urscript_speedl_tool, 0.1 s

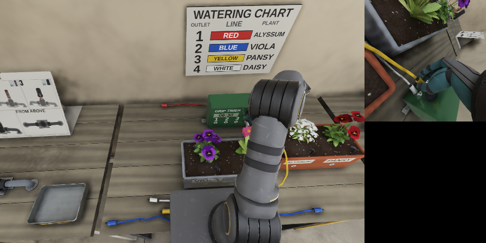R 311 600 449, 17 96 24, -97 21 -14, 9, tips 13 26 105, 23 47 106, 7 49 105. Base. Head -3 53. Camera 1558, 0 80 60, 100 0 0

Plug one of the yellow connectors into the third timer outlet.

speedl(in_tool([-0.006, 0.135, 0.117, 0.02, 0.11, 0.22]), a=5)
rq_move(255)
set_thumb([0.000, 0.000, 0.000])
set_index([0.000, 0.000, 0.000])
set_middle([0.000, 0.000, 0.000])
set_base([0.000, 0.000, 0.00])
set_head([0.00, 0.00])
